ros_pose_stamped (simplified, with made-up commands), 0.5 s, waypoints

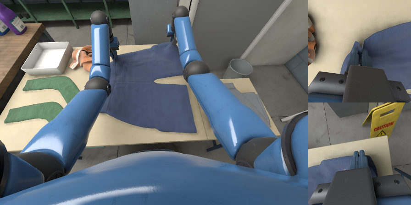R 847 -170 874, 50 1 -87, 0 -100 -1, 2. L 724 203 852, 10 0 -99, 0 -100 0, 11. Base. Camera 96 -4 1377, 48 -3 -88, -6 -100 0
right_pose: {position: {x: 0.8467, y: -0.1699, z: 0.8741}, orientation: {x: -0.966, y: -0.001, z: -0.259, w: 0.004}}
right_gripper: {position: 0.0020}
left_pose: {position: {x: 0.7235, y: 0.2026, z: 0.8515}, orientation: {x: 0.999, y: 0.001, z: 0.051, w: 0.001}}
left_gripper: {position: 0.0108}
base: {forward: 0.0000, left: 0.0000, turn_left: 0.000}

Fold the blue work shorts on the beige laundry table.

right_pose: {position: {x: 0.8199, y: -0.1714, z: 0.9239}, orientation: {x: -0.964, y: -0.004, z: -0.266, w: 0.004}}
right_gripper: {position: 0.0000}
left_pose: {position: {x: 0.7111, y: 0.2028, z: 0.8794}, orientation: {x: 0.996, y: 0.000, z: 0.093, w: -0.001}}
left_gripper: {position: 0.0060}
base: {forward: 0.0002, left: -0.0002, turn_left: 0.000}
